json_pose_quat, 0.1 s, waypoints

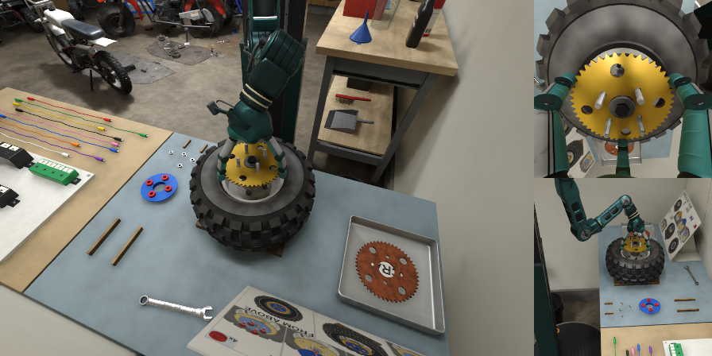R 423 56 190, 0 0 -100, -71 70 0, 142, tips 0 -81 153, 68 39 153, -69 40 153. Base. Camera 811 174 615, -63 -13 -77, -22 98 1
{"arm": {"position": [0.423, 0.056, 0.190], "rotation": [0.001, -0.387, 0.922, -0.001], "gripper": 0.142, "thumb": [0.000, -0.081, 0.153], "index": [0.068, 0.039, 0.153], "middle": [-0.069, 0.040, 0.153]}, "base": [0.000, 0.000, 0.000]}

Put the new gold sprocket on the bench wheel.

{"arm": {"position": [0.423, 0.056, 0.186], "rotation": [-0.001, -0.391, 0.920, 0.001], "gripper": 0.127, "thumb": [0.001, -0.058, 0.157], "index": [0.035, 0.025, 0.157], "middle": [-0.028, 0.026, 0.156]}, "base": [-0.001, 0.000, 0.000]}
